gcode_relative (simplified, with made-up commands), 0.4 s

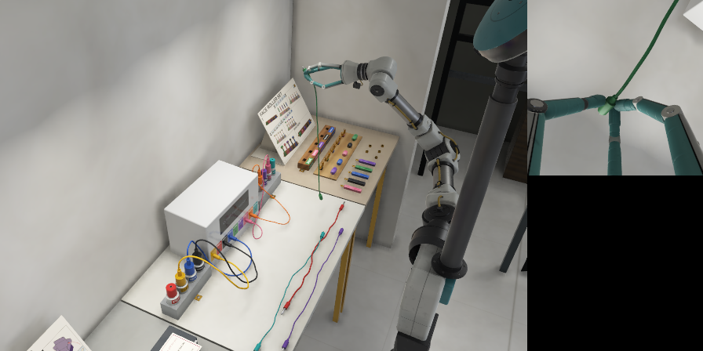R 640 -570 1509, 97 3 -26, -3 100 0, 6, tips 0 -20 198, 4 2 199, -3 1 199. Base. Camera -9 978 2341, 37 -69 -62, -88 -47 0

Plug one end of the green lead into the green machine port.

G91 G1 X0.0 Y0.0 Z0.0 A0.0 B0.0 C0.0 S27.5
